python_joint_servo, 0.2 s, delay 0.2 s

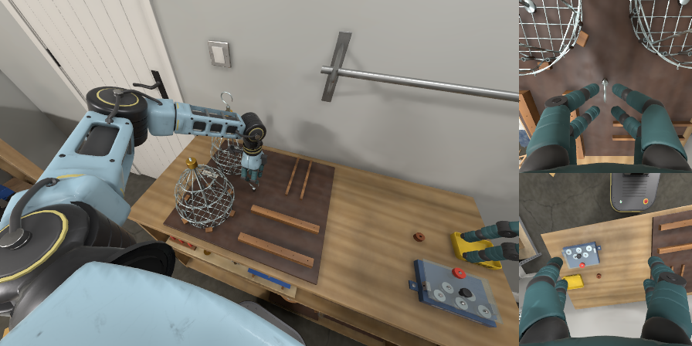R joints 110 71 -90 121 105 -103 -39, 387 -274 349, 0 0 -100, 0 100 0, 112, tips 19 -66 131, 19 66 131, -19 66 131, -19 -66 131. L joints 91 52 -114 91 -90 67 48, 498 282 106, -1 0 -100, 99 16 0, 16, tips 19 16 131, 19 -16 131, -19 -16 131, -19 16 131. Torso joints 767. Base. Head 30 50. Camera 120 38 663, 55 32 -77, 50 -87 0
right.servo_j([1.915, 1.244, -1.564, 2.108, 1.840, -1.797, -0.676])
right.gripper.move(0.112)
right.move_thumb(0.019, -0.066, 0.131)
right.move_index(0.019, 0.066, 0.131)
right.move_middle(-0.019, 0.066, 0.131)
right.move_ring(-0.019, -0.066, 0.131)
left.servo_j([1.583, 0.902, -1.983, 1.582, -1.568, 1.172, 0.834])
left.gripper.move(0.016)
left.move_thumb(0.019, 0.016, 0.131)
left.move_index(0.019, -0.016, 0.131)
left.move_middle(-0.019, -0.016, 0.131)
left.move_ring(-0.019, 0.016, 0.131)
torso.move(0.767)
base.move(0.000, 0.000, 0.000)
head.move(0.523, 0.873)

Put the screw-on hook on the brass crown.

left.servo_j([1.510, 0.872, -1.996, 1.533, -1.600, 1.093, 0.843])
left.gripper.move(0.017)
left.move_thumb(0.019, 0.017, 0.131)
